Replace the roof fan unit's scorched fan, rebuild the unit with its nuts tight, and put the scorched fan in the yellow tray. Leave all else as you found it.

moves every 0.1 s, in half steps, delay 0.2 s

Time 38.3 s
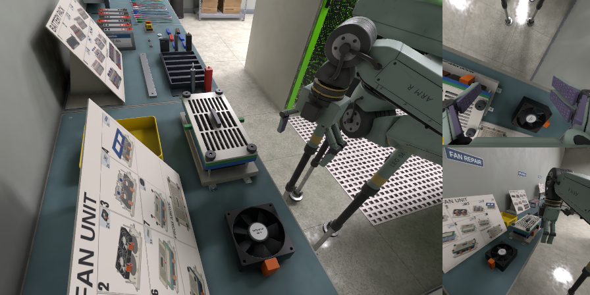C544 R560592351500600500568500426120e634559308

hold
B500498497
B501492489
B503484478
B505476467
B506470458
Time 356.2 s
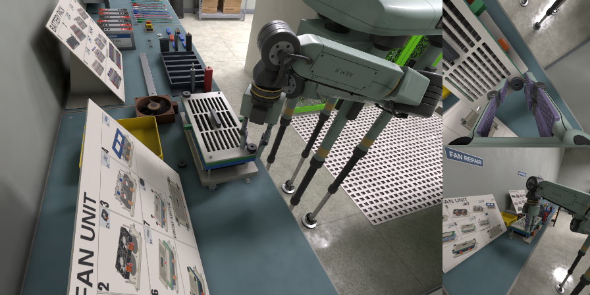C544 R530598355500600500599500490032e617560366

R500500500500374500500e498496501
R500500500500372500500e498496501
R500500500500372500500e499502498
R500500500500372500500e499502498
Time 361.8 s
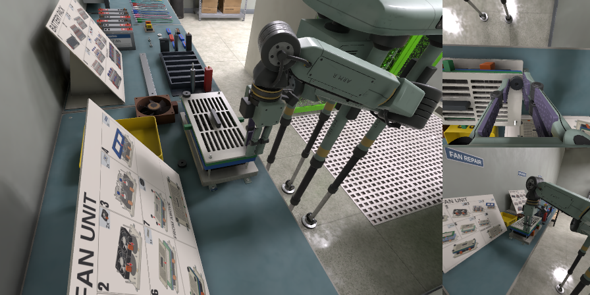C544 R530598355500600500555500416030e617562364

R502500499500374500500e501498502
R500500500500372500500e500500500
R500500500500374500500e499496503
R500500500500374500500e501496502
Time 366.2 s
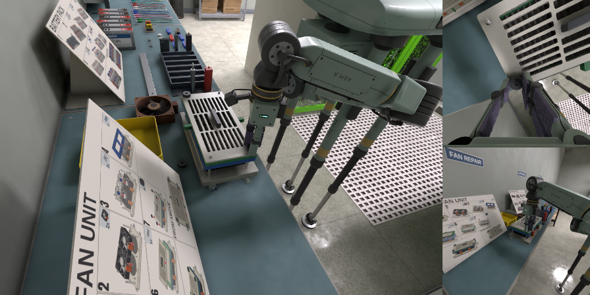C544 R531598355501600499529500596023e616564363

R494500502503628501500e499506496
R495500504503630501500e497500499
R497500503503628501500e499494503
R499500503500628500500e500500500
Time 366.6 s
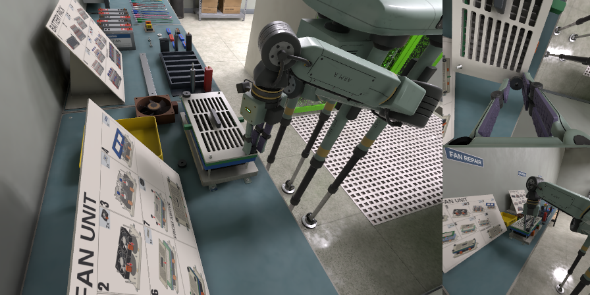C544 R531598355500600500592500538024e616564363

R498500501500628500500e500500500
R497500499500614500500e496508495
R496500499501600502500e498498501
R496500499501578502500e500498500
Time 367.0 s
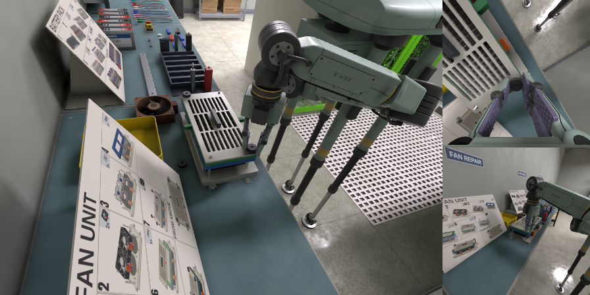C544 R531598355501600500590499456023e616564363

R496500499499556503500
R496500499498532501500
R498500501500512500500
hold
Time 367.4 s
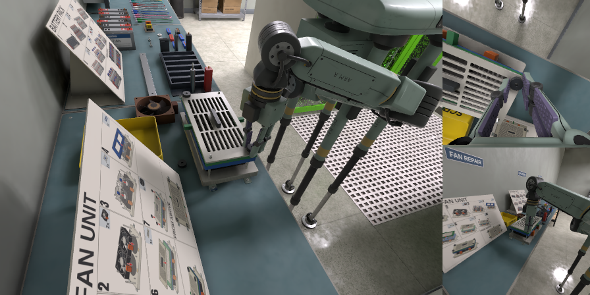C544 R530598355500600500566500425023e616565363

hold
R498500501501502502519
hold
hold
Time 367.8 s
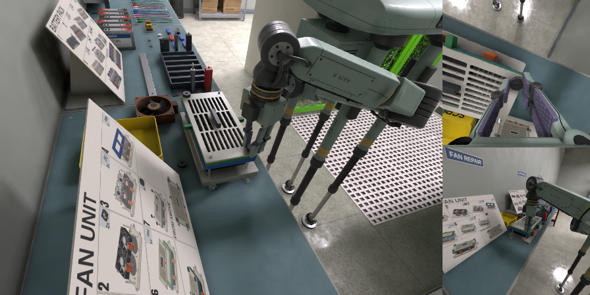C544 R530598355500600500565500424024e616565363

hold
hold
hold
R500496500500496500500
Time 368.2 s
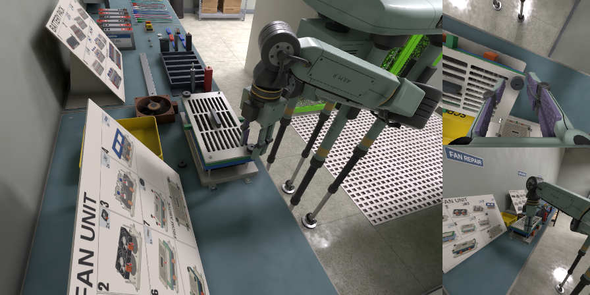C544 R530598355500600500564500423042e616565363

R500476500500474500500
R496450499500448500500
R481432500500418500500e466466501
R463426502500394500500e442484483
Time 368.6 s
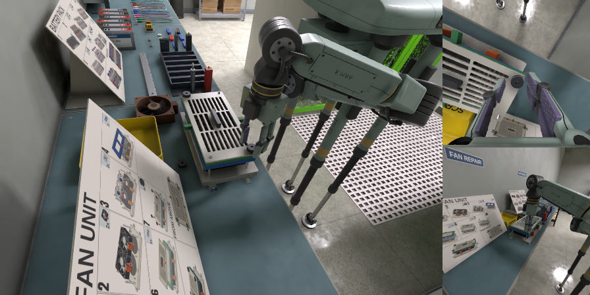C544 R530595355500600500573500432042e616563363

R442438502500382500500e422496473
R428456505500380500500e410494475
R413474505500376500500e404496477
R407490505500376500500e406492485
